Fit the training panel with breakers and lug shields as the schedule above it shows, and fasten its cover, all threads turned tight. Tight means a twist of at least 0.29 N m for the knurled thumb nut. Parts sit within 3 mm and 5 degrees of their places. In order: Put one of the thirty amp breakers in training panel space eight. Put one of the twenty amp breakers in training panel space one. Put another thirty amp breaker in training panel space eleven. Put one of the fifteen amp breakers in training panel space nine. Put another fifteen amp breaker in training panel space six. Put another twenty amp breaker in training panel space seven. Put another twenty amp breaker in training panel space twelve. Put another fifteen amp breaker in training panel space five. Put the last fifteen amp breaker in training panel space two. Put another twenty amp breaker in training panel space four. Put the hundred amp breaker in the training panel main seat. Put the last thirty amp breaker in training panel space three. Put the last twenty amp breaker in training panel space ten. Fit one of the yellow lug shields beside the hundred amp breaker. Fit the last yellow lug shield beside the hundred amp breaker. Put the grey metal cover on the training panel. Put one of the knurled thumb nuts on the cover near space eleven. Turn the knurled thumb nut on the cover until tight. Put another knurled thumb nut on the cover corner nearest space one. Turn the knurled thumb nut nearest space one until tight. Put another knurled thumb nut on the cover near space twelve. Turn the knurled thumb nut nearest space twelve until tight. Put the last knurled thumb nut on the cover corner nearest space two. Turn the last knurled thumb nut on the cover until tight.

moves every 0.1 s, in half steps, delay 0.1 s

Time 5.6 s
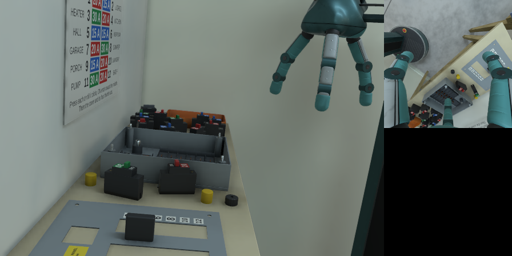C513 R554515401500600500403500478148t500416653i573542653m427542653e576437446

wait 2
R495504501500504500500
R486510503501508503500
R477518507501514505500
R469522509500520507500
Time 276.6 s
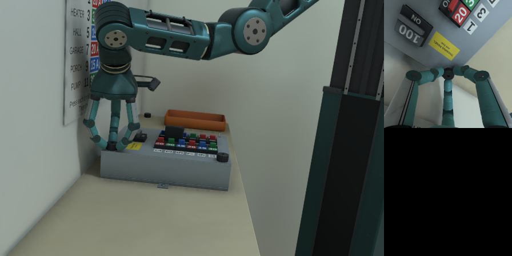C513 R465554442500600500508500400024t500481651i519511652m484509651e527492450

Rt500494501m495503501
Rt500498501m498501501
hold
hold
hold
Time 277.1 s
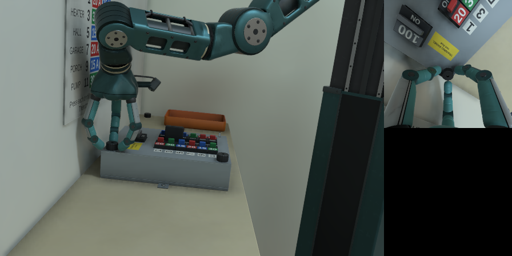C513 R465554442500600500508500400033t500475653i521512652m478512653e527492450

R500500500500456500500
R501500498500412500500
R503500499500396500500
R500498500500404500500
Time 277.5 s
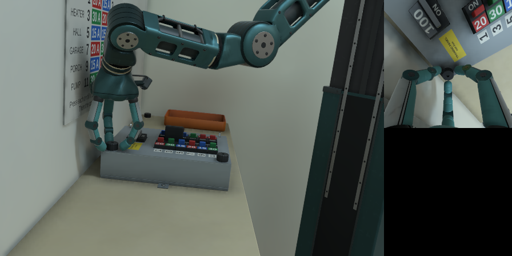C513 R465554442500600500556500417033t500475653i521512652m479512653e535501454

R499500502502440501500
R499500502502478501500
R500502500500496500500
hold
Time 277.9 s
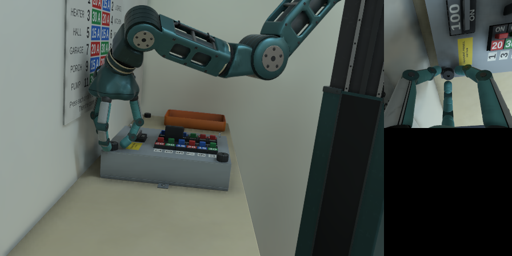C513 R464554442500600501576501435033t500475653i521512652m479512653e538505456

Rt500503500i498499500m503498500
R502498501t500505500i496498500m505497500
Rt500505500
Rt500505500i496498500m505497500
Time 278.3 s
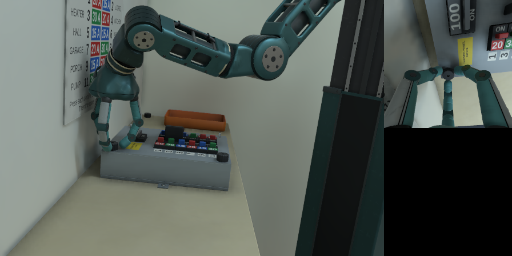C513 R465554442500600500576501435025t500480653i519511652m482510653e539505456

Rt500505500i496498500m505497500
Rt500500499i496498500m505497500
Rt500507497i491495496m509495495
Rt500522488i474485482m526485481
Rt500535477i461478465m539477463
